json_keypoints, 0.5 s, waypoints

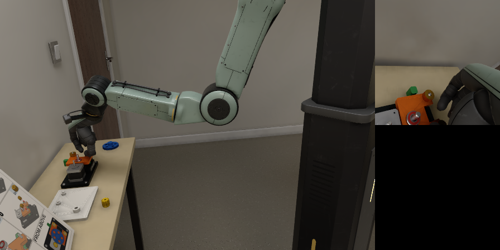R 569 324 894, 0 0 -100, 100 5 0, 12, tips 24 34 129, 24 78 131, 8 52 90, -13 49 79. Base. Camera -307 644 1313, 69 -62 -36, -68 -73 -6
{"arm": {"points": [568.6, 324.0, 1014.1, 552.6, 323.3, 894.0, 584.9, 324.8, 894.1], "thumb": [24.1, 33.9, 128.8], "index": [23.7, 78.3, 130.7], "middle": [8.0, 52.3, 89.7], "ring": [-13.3, 48.6, 79.4]}, "base": [0.0, 0.0, 0.000]}

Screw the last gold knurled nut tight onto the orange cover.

{"arm": {"points": [560.7, 312.0, 1012.8, 545.4, 307.8, 892.9, 576.0, 315.8, 892.8], "thumb": [23.3, 34.9, 128.7], "index": [23.6, 78.4, 130.8], "middle": [7.9, 52.3, 89.8], "ring": [-13.3, 48.6, 79.2]}, "base": [0.5, 0.0, 0.000]}
